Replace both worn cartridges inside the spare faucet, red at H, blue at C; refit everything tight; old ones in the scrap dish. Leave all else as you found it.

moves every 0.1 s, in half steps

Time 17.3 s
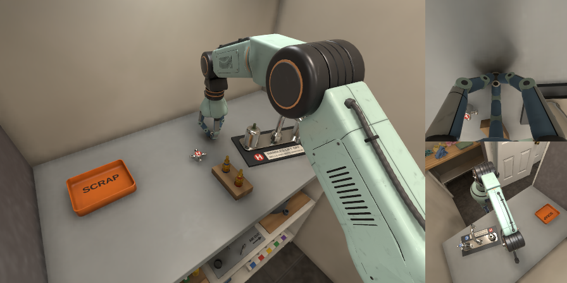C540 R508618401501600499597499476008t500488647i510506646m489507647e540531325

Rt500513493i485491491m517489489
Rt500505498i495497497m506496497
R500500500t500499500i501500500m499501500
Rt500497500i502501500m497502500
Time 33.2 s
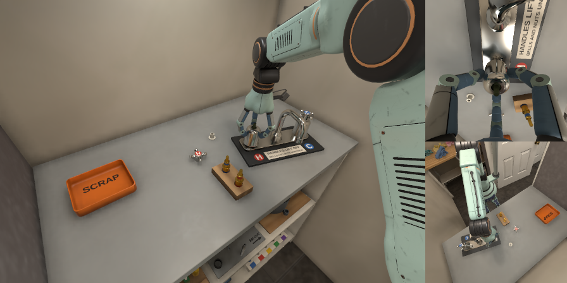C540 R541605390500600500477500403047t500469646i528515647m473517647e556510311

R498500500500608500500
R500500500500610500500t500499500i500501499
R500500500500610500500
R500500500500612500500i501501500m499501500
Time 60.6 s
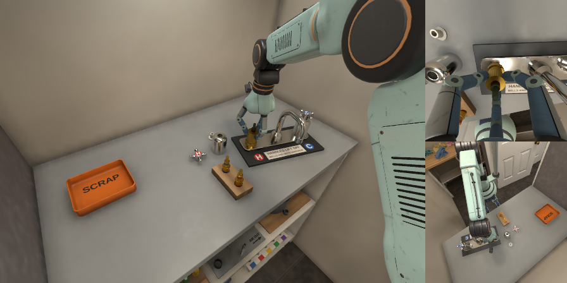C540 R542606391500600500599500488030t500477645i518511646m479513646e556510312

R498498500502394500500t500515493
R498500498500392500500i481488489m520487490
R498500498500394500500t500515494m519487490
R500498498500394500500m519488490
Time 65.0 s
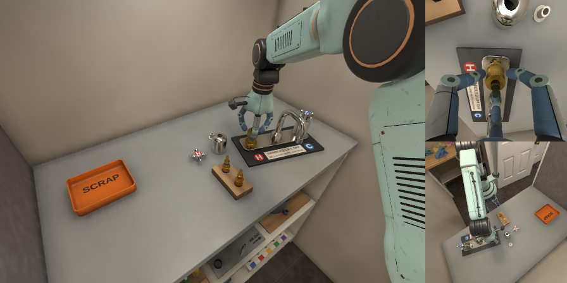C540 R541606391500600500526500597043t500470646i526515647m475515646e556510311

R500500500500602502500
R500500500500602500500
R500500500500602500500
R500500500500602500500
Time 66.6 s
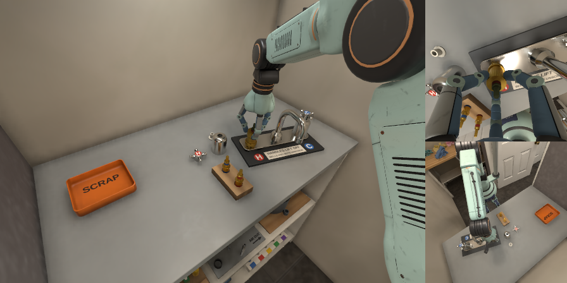C540 R541606391500600500589500454031t500477647i520512646m478512647e556510311

R500500500500440500500t500511495m516491493
R500498500500414500500i485491493m516492493
R500498500500400500500
R500498500500394500500t500512495m517492492
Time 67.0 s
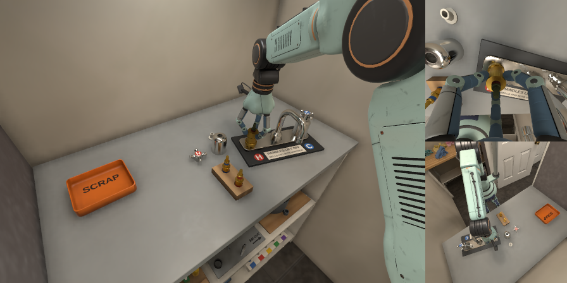C540 R541606391500600500598500517031t500477646i519511646m478512647e556510311

R500498500500394500500t500514494i483490491m519491491
R502498500500394500500t500516493i481489489m521490489
R502498500500392500500i480488489m522489489
R502498500500394500500i480489489
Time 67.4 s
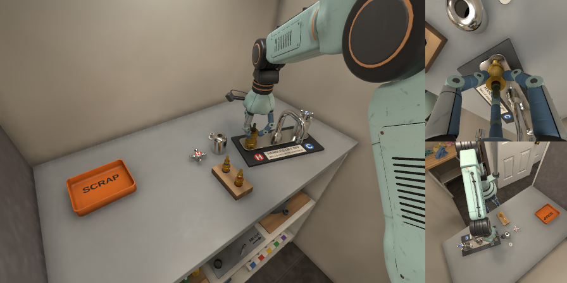C540 R541606390500600500556500583030t500477646i519511646m479512646e556510311

R502498500500392500500
R502498502500392500500
R502498502500394500500
R502498502500394500500
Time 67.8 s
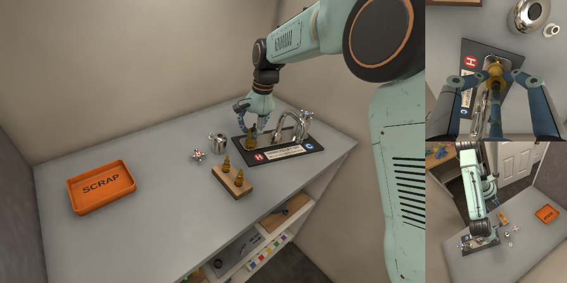C540 R541606390500600500480500598030t500477646i520510646m479512646e556510311

R502498502500394500500
R502498502502394500500
R502498502502394500500
R499498504500394500500
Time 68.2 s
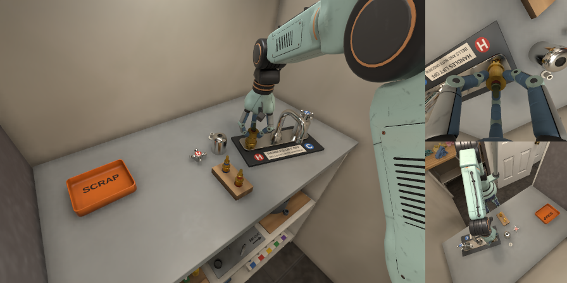C540 R541606390500600500416500554030t500477646i520510646m479512646e556510311

R499498504500394500500
R499498504500392500500
R499498504502394500500
R499498504502392500500i478491489m520489489
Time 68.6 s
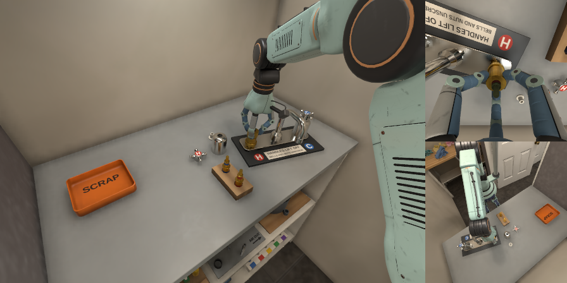C540 R541606390500600500403500477030t500477646i520510646m480512646e556510311

R500498502500394500500
R498498502500394500500
R497498503502394500500
R498498502502394500500
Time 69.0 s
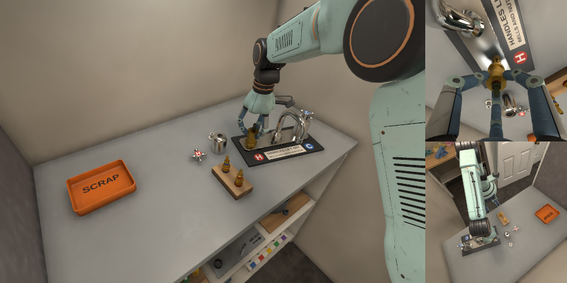C540 R542606390500600500449500414030t500477646i520511646m479512646e556510311

R498498502500406500500
R498498502500428500500
R498498502500456500500t500508497i489495496m511494496
R498498502500484500500t500499500i500499500m501500500
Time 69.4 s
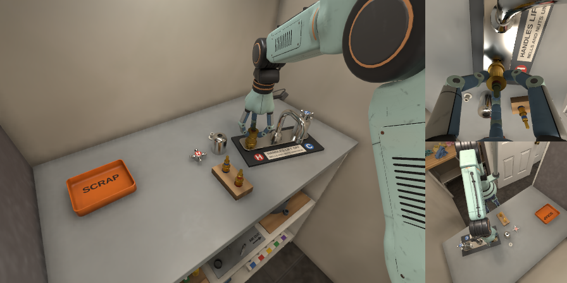C540 R542605391501600500493500400031t500477646i520512647m479513647e556510311

R498498500500524500500t500498500i502501500m498501500
R498500500500568500500t500496500i503501500m497501500
R498500500500594500500t500494500i504503500m495502500
R500500500500602500500i503503499
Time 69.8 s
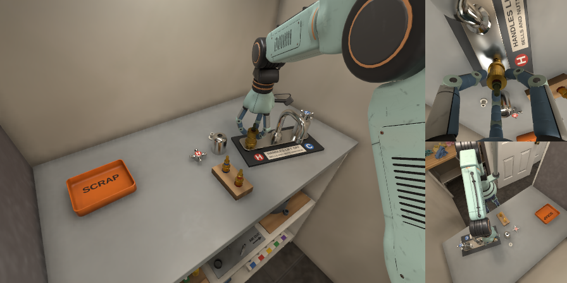C540 R541605391500600500444500417041t500472647i525513647m475515647e556510311

R500500500500602500500m498501500
R500500500500604500500i501501500
R500500500500602500500
R500500500500602500500
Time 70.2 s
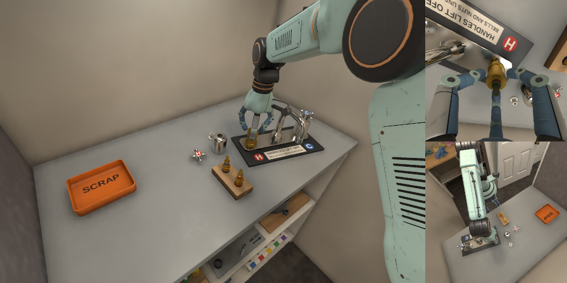C540 R541605391500600500402500480044t500470647i526515647m474515647e556510311

R500500500500604500500
R500500500500602500500
R500500500500602500500
R500500500500602500500
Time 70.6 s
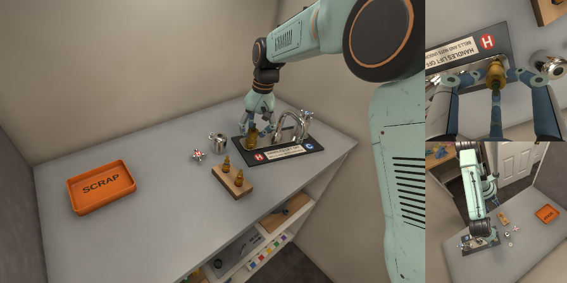C540 R541605391500600500416500554044t500470647i526515647m474515647e556510311

R500500500500602500500
R500500500500602500500
R500500500500602500500
R500500500500604500500
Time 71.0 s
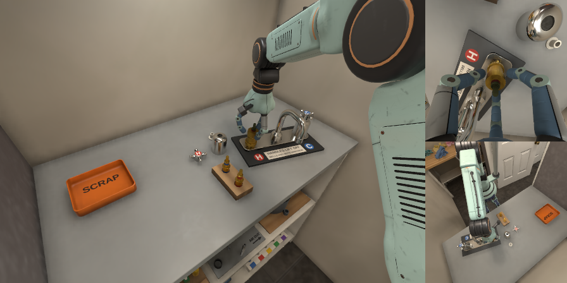C540 R541605391500600500477500597044t500470647i526515647m474515647e556510311

R500500500500602500500
R500500500500602500500
R500500500500602500500
R500500500500602500500
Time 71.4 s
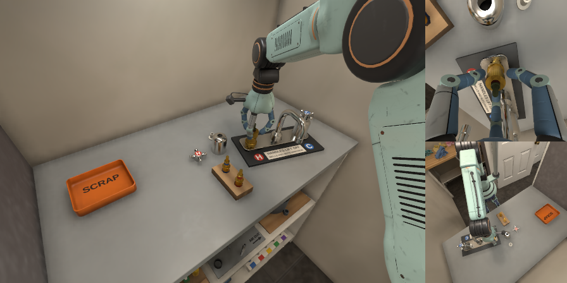C540 R541605391500600500551500586044t500470647i526515647m474515647e556510311

R500500500500602500500
R500500500502602500500
R500500500502602500500
R500500500500602500500
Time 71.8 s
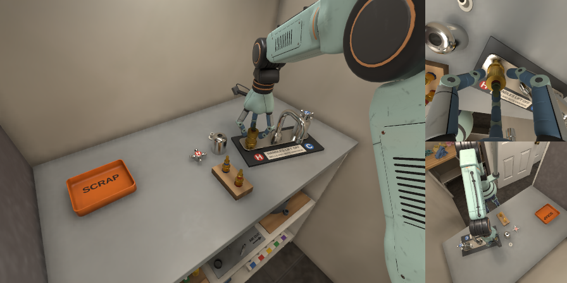C540 R541605391500600500597500525044t500470647i526515647m474515647e556510311

R500500500500602500500
R500500500500602500500
R500500500500588500500t500505500i495498500m505497500
R500500500500564500500
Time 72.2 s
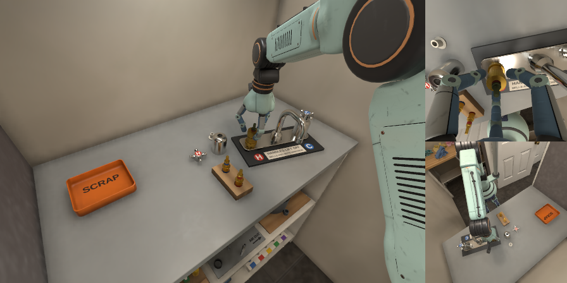C540 R541605391500600500591500458040t500472647i524514647m476514647e556510311

R500500500500538500500t500505500i495498500m505497500
R500500500500516500500t500505500i495497500
Rt500505500i495497500m500499499
Rt500503499i496498498m505497498
Rt500508496i489494494m513492494
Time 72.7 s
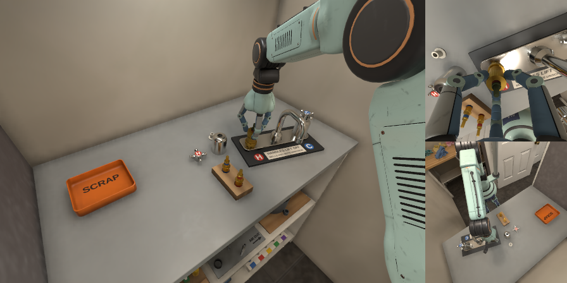C540 R541605391500600500585500448033t500476647i521512647m478514647e556510311

R500500500500488500500t500511495i485491492m517489492
R500500500500466500500t500511495
R500498500500440500500
R500498500500414500500m516491493
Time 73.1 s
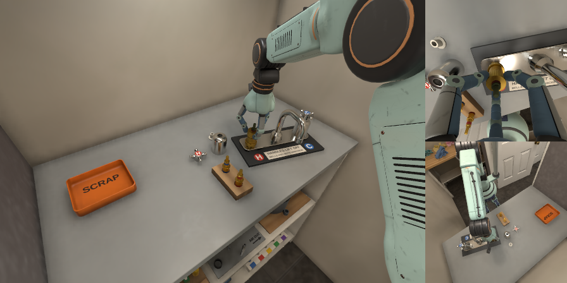C540 R541605391500600500596500470031t500477646i520512646m479512647e556510311

R500498500500400500500
R500496500500394500500t500512495i486490493m517491492
R500496500500394500500t500513494i484489492m519490491
R500496500500394500500t500515493i482488490m521489489
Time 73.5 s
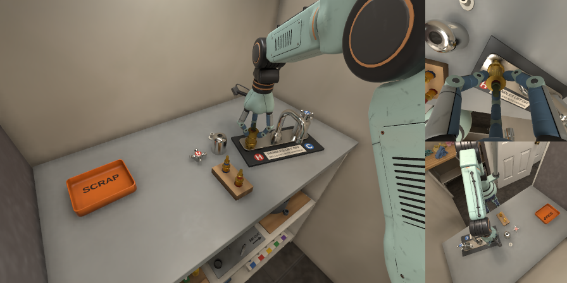C540 R541605391500600500589500545031t500477646i520512646m479512647e556510311

R500496500500392500500t500516493i481488490m522489489
R500496500500392500500
R500496500500394502500
R500496502500394502500
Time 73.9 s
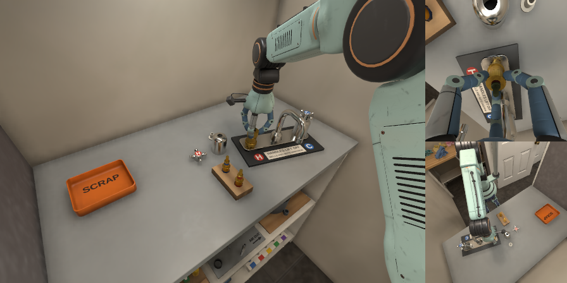C540 R541605390500600500529500596030t500477646i519512646m479512646e556510311

R500494502502394500500
R500494502502394500500
R500494502500394500500
R500494502500394500500
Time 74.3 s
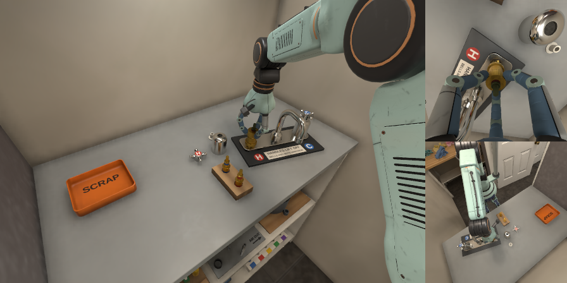C540 R541605390500600500452500588030t500476646i520511646m480512646e556510311

R500494502502394500500
R500494502502394500500m520489489
R500494502500392500500
R500494502500394500500
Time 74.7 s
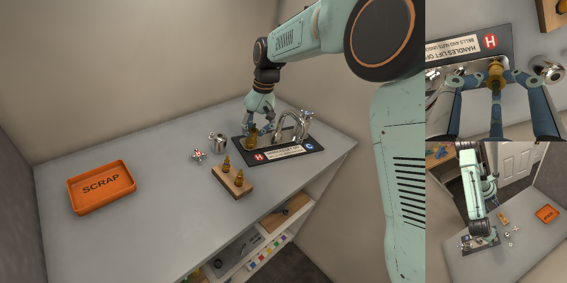C540 R541605390500600499404500527030t500477646i520511647m480512646e556510311

R500492502502394500500
R500492502502392500500i480489489m519488490
R500494502502394500500
R500494502502392500500
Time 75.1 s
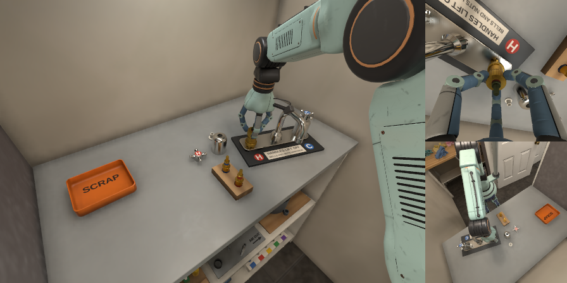C540 R541605390500600499414499449031t500477646i520511647m480512647e556510311

R500492502502394500500
R500498502500394498500
R500500502500406498500
R500500500500426500500
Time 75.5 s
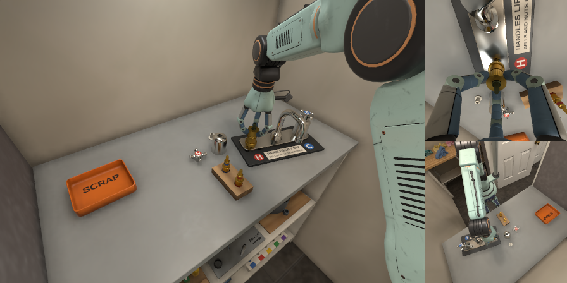C540 R541604391500600500473500404030t500477646i520512647m480513647e556510311

R500500500500454500500
R500502500500480500500
Rt500513494i483490491m516489491
Rt500511496i486491493m513490494
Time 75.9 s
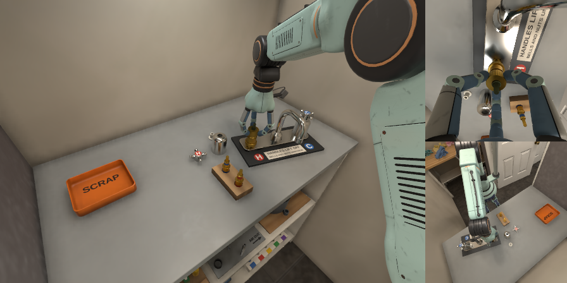C540 R541604391500600500494500400030t500477646i520512646m480513647e556510311

Rt500511495
R500490502
R500472502m514491493
R498458500t500512495i485491492m515490492
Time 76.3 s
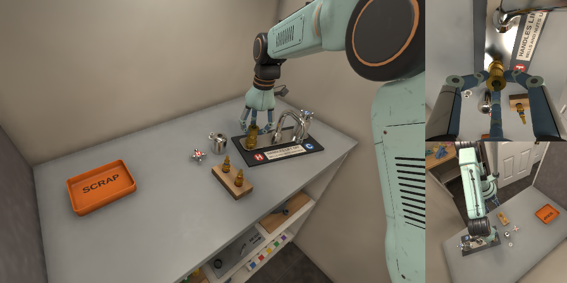C540 R541601391500600500494500400031t500477646i520512647m479512647e556509310

R498450498t500514494i484490491m517489491
R500450498500502500500t500511495i487491493m514491493
R503452495500504500500t500512495i486491493m515491493
R505466477500506500500t500514494i484490491m517489491
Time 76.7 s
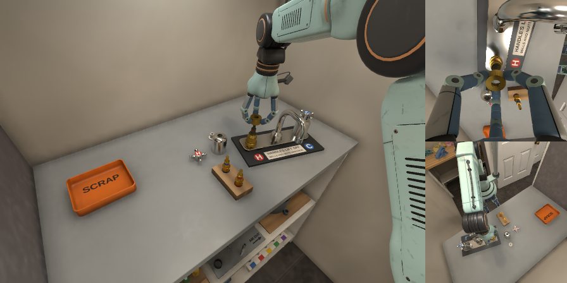C540 R541591390500600500493500400031t500476646i520511646m479512647e557507307

R511488449500510500500t500516493i482489490m519488490
R515510428500512500500i481489489m520488489
R519530412498512500500t500517493
R518548408498512500500i482489490
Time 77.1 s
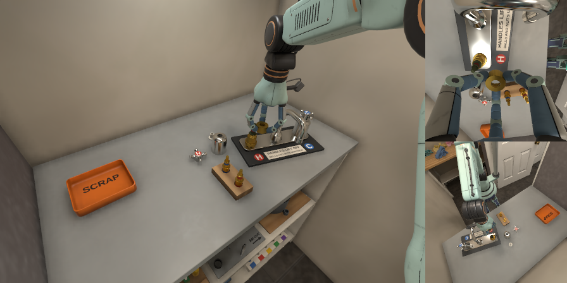C540 R545592376500600500484500401030t500476646i519511646m479512647e558499295

R516558414500512500500
R517568422500512500500
R515576432498512500500
R510576451498510500500
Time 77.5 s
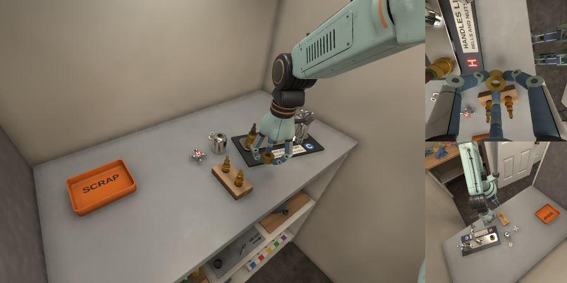C540 R548607358500600500476500403030t500477646i519511646m479512647e560495287

R505568477500508500500
R501552494
R500532500
R500516500t500514494i485490492m517490491
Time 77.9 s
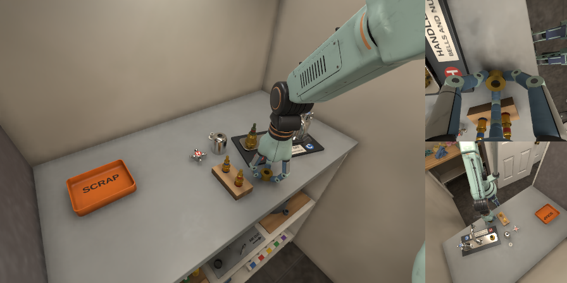C540 R549618355500600500472500404030t500477646i519511646m479512647e559497291

R500506500t500512495i488491494m514491493
Rt500506498i494496497m507495497
R500500500t500501500i499500500m500500501
Rt500498500i501501500m498501500
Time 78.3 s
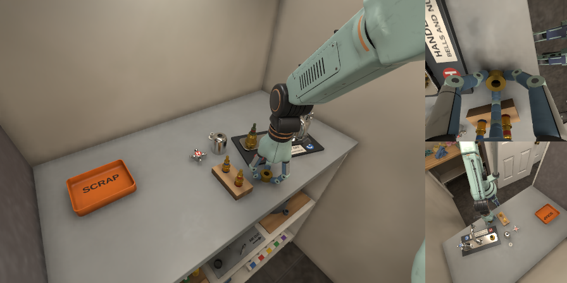C540 R549619355500600500472500404033t500475647i521512646m478513647e558497291

Rt500496500i503502500m497502500
Rt500496500i503502500m496502500
Rm497501500
Ri502501500m498501500
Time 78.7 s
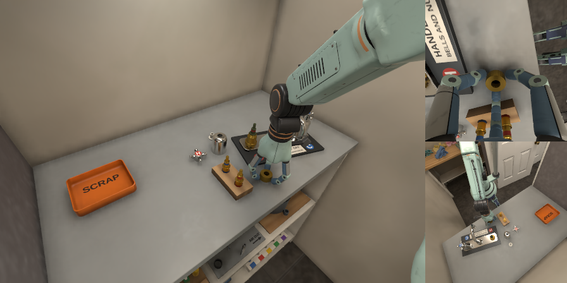C540 R549619355500600500472500404041t500471647i524514646m475514647e558497291

R500488500t500499500i502501500
R500470500
R499452506t500505500i496498500m505497499
R497438516i496498500m505497500
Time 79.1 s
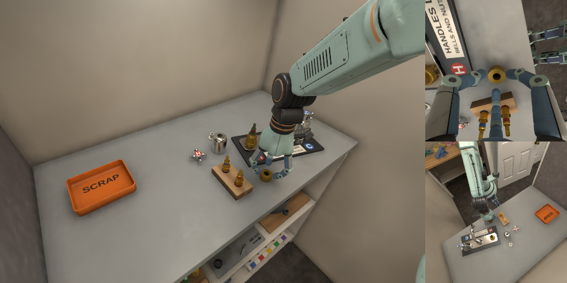C540 R548611356500600500472500404038t500473647i523514646m476514647e559496288

R492428535t500505500i496498500
R490424555t500503499i497498499m504498499
R487426569t500508497i491494496m510494496
R484432574t500500501i499499500m501500500
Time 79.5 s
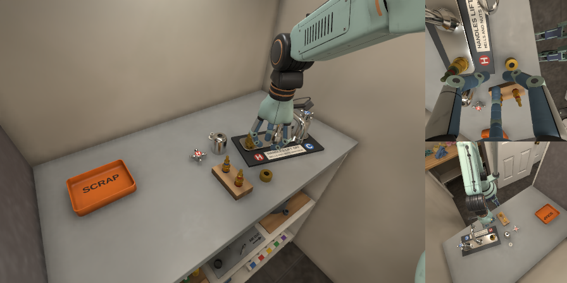C540 R546595368500600500472500404023t500480645i517510644m484509645e559496289

R481436580t500498501m498501501
R482442584
R483456580
R485474568
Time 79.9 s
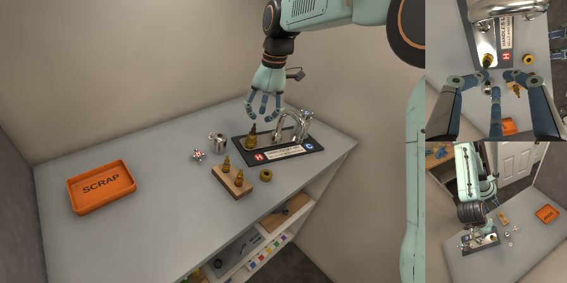C540 R542584386500600500472500404030t500477647i519511646m480511646e558502300

R490494549
R495512525
R498518508
R500512502
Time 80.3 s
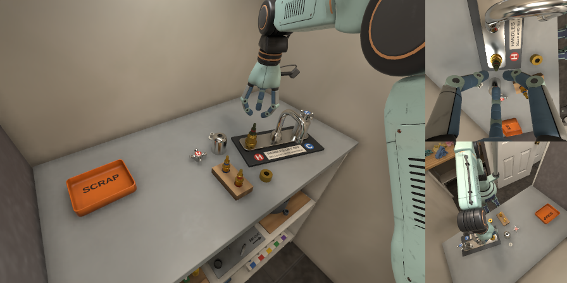C540 R541586391500600500472500404030t500477647i520511646m480511647e557506306

R500506500
hold
hold
hold
R500518500
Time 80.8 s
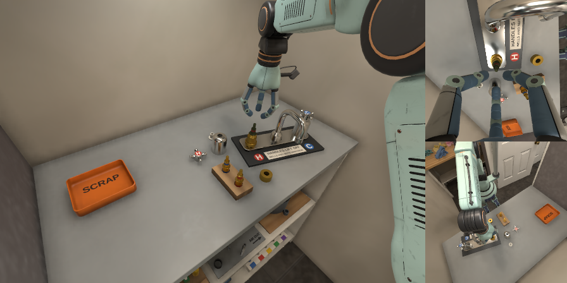C540 R541586391500600500472500404030t500477647i520511646m480511647e557506307

R500536500
R500548500
R500552500
R500550500
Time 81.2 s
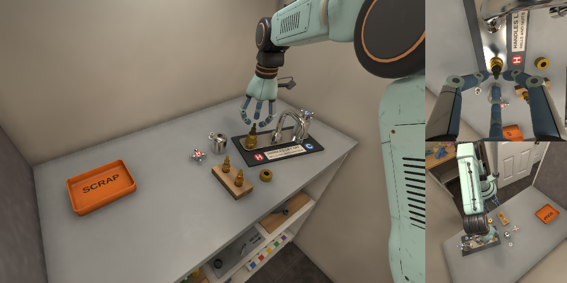C540 R541596391500600500472500404030t500477647i520511646m480511647e556508308

R500542500t500505500i497498500m504498500
R500532500
R500520500t500505500i496498500m504498500
R500510500t500505500i496498500m504497500
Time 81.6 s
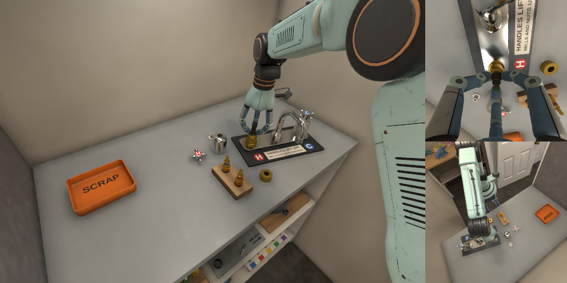C540 R541603391500600500472500404022t500481647i517510646m483510647e556509310

Rt500505500m504497500
Rt500505500i496498500m504497500
Rt500505500i496498500m505498500
Rt500501500i496498500m503499500
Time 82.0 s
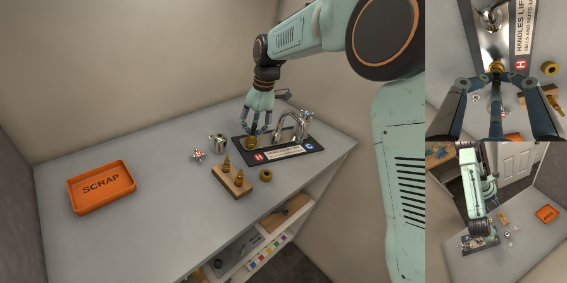C540 R541603391500600500472500404013t500487647i513508647m487507647e556509310

Rt500505497i495497497m507496496
Rt500513492i484491489m517490488
Rt500521487i475486481m526485480
Rt500522486i473485479m528484478
Rt500521487i474485480m527485479
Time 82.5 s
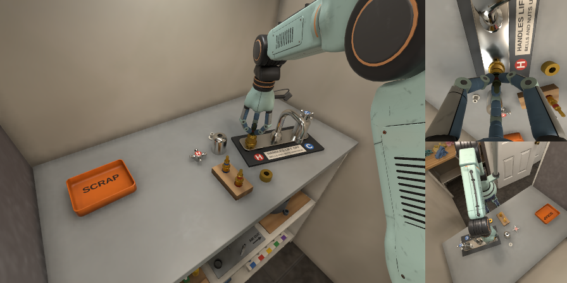C540 R541604391500600500472500404009t500488646i512507645m489506646e556509310

hold
hold
R500496498
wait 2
R500480498
R500464498
R500454500
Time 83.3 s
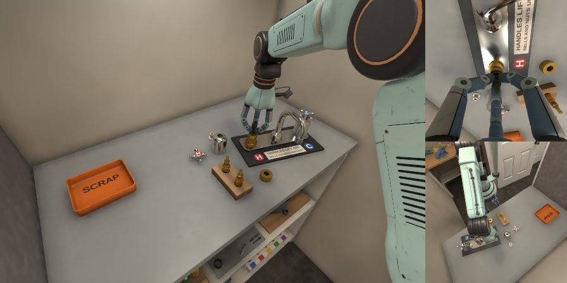C540 R541601391500600500472500404009t500488645i512507645m489506646e556509309

R500446498
R497446497500502500500
R489454494500504500500
R463470482498508500500
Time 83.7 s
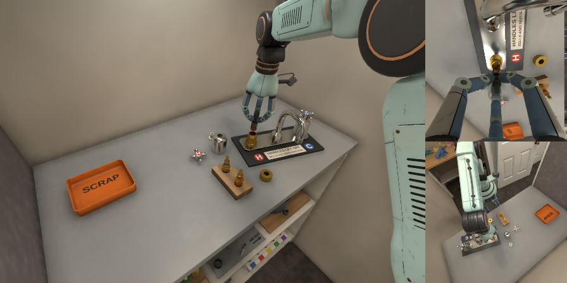C540 R540590390500600501471501404009t500488645i512507645m489506646e556506307

R438486466498512500500
R417490456500512500500
R406492449500512502500
R401494448500512502500
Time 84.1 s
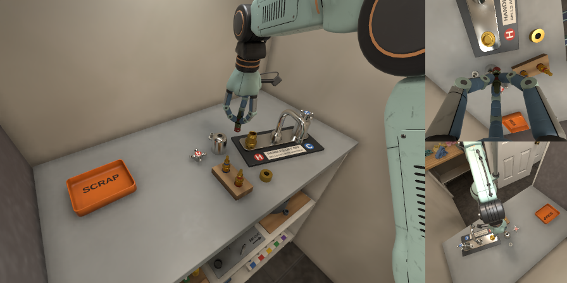C540 R524587381500600500462500407009t500488645i512507645m489506646e552504301

R400498450498512500500
R402498451498512500500
R402500451500514502500
R403500449500514502500
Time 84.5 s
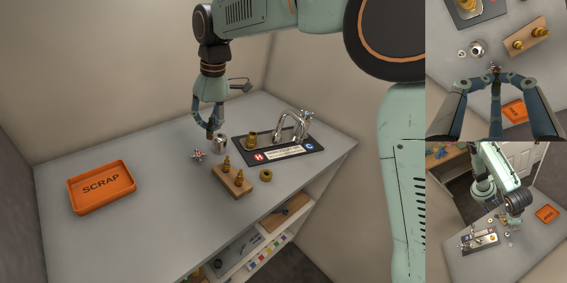C540 R502587370500600500453500411009t500489645i512507645m489506646e546504297

R401502448500512502500
R401504448500512502500
R403506449500512500500
R403506449498512500500
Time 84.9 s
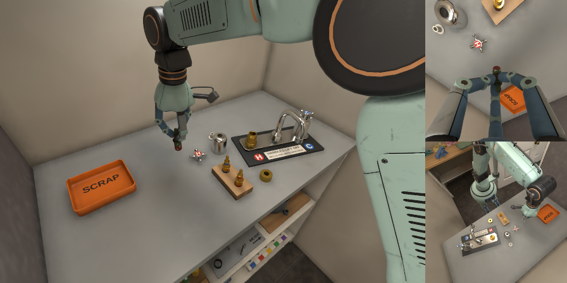C540 R480588359500600500445501416000t500495642i507503642m493502643e538506296

R402508451498512502500t500514492i479490485m522489483
R402508451500514502500t500513492i480489485
R423508459500510502500t500495505i502502504m499501503
R461504480t500496505
